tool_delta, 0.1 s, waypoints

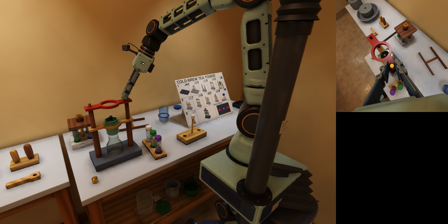R -181 242 753, -50 86 -8, -17 0 99, 20. Base. Camera 1278, 0 40 92, 100 1 0

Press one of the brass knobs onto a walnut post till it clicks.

R500500500501499499514 B500499500
